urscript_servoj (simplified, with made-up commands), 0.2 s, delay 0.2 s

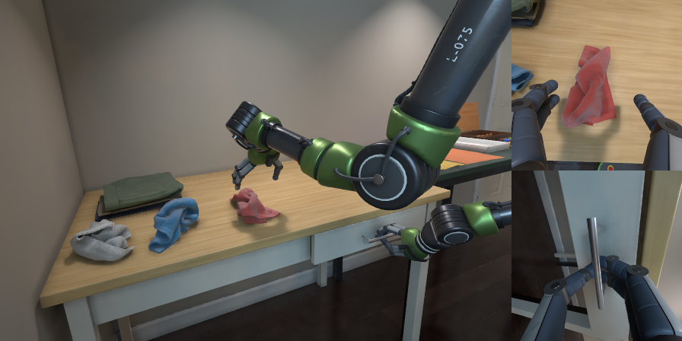R joints -41 -7 73 -33 -43 60, 497 -29 734, 97 1 -26, 26 1 97, 0, tips 0 -3 144, 12 2 144, -12 2 144. L joints 21 15 92 49 -90 64, 652 320 936, 58 0 -82, 0 -100 0, 110, tips 0 64 146, 12 -63 147, -12 -62 147. Torso joints 671. Base. Camera -106 623 1184, 90 -36 -26, -38 -92 -5
right: servoj([-0.7165, -0.1260, 1.2761, -0.5797, -0.7468, 1.0531])
right: rq_move(255)
right: set_thumb([0.000, -0.003, 0.144])
right: set_index([0.012, 0.002, 0.144])
right: set_middle([-0.012, 0.002, 0.144])
left: servoj([0.3670, 0.2578, 1.6026, 0.8602, -1.5714, 1.1101])
left: rq_move(33)
left: set_thumb([0.000, 0.064, 0.146])
left: set_index([0.012, -0.063, 0.147])
left: set_middle([-0.012, -0.062, 0.147])
set_torso([0.671])
set_base([0.000, 0.000, 0.0000])

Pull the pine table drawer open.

right: servoj([-0.7956, -0.1923, 1.3468, -0.6077, -0.7903, 1.1353])
right: set_thumb([0.000, 0.021, 0.129])
right: set_index([0.012, -0.011, 0.136])
right: set_middle([-0.012, -0.012, 0.136])
left: servoj([0.3676, 0.2559, 1.6053, 0.8606, -1.5717, 1.1097])
left: set_middle([-0.012, -0.063, 0.147])
set_base([0.000, 0.000, -0.0001])
